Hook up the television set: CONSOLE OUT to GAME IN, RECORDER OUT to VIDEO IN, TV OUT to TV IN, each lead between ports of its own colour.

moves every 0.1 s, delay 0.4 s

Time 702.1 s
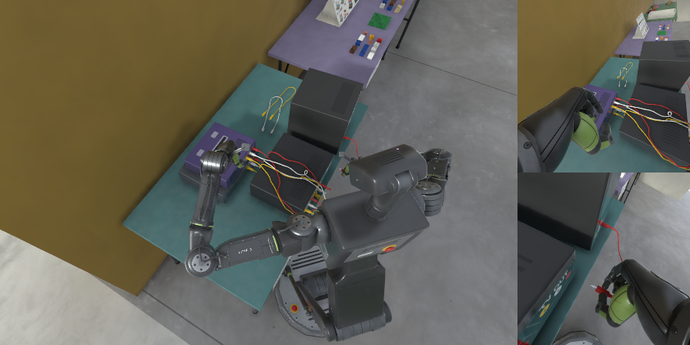C559 R606838444469595499550517585001t518534606i519556608m506546562r490544555l478542551e683771416 L482747405541590510526499403011t518471606i517435607m506457574r490460566l479461560e457735307

hold
R500499500
R495499503500499499500
R490498506499498498500
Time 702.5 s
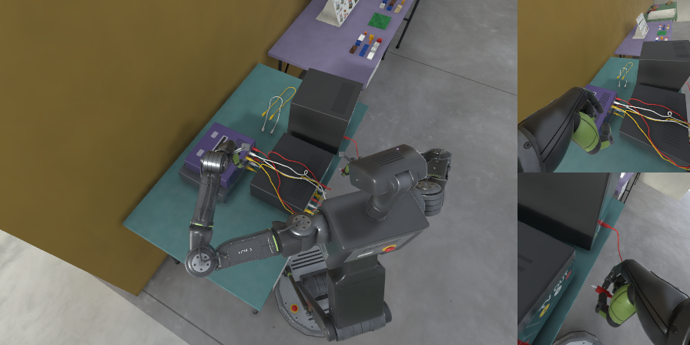C559 R606838444469595499550517585002t518534606i519556608m506546562r490544555l478542551e683771416 L482747405541590510526499403011t518471606i517435607m506457574r490460566l479461560e457735307

R486498508498498497500
R485498508498498497500
R486498507498498497500
R489498506498498497500
hold
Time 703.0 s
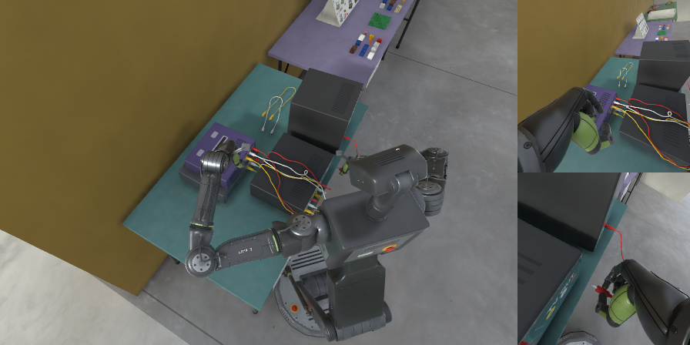C559 R603837446471596498548517586002t518534606i518556608m506546562r490544555l478542551e680772417 L482747405541590510526499403011t518471606i517435607m506457574r490460566l479461560e457735307

R500499500
hold
hold
hold
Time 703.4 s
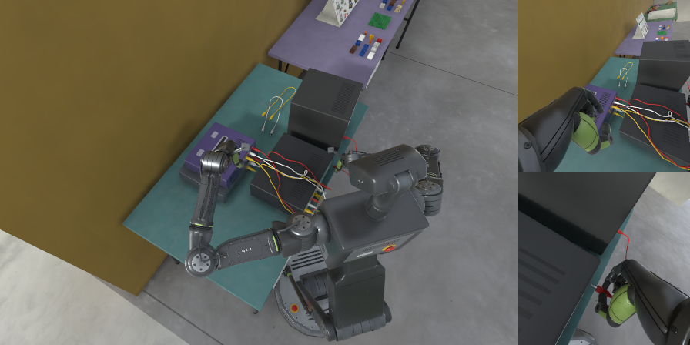C559 R597837449475597494547518587002t518534606i518556608m506546562r490544555l478542551e672773422 L482748405541590510526499403011t518471606i517435607m506457574r490460566l479461560e457735307

hold
hold
hold
hold
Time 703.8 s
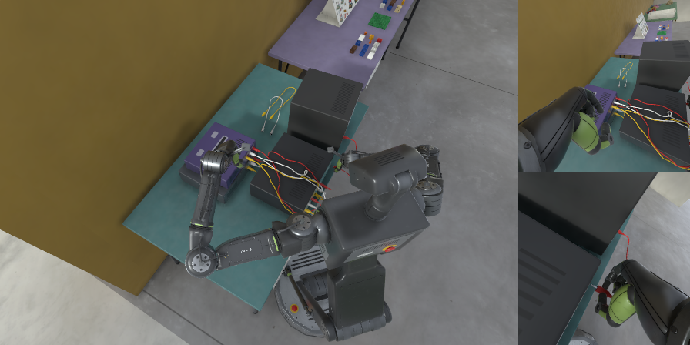C559 R597837449475597494547518587002t518534606i518556608m506546562r490544555l478542551e672773422 L482747405541590510526499403011t518471606i517435607m506457574r490460566l479461560e457735307

R499499502
R496499504500499500500
R495499504
R496499503
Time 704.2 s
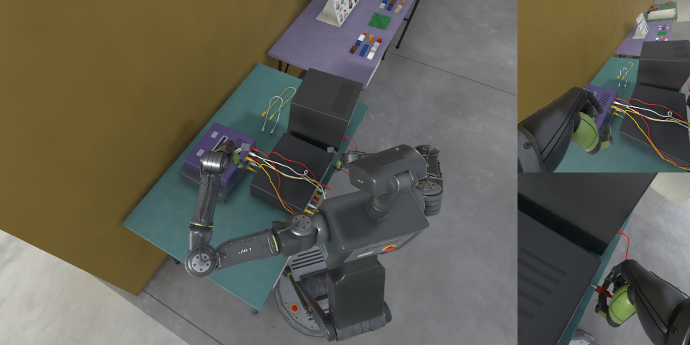C559 R597837449475597494547518587002t518534606i518556608m506546562r490544555l478542551e672773422 L482747405541590510526499403011t518471606i517435607m506457574r490460566l479461560e457735307

R497499502501502500500
R496498502t501510495i502489493m500500501
R497498502500501500500t502512495i503488492
Rt503513493i503486490
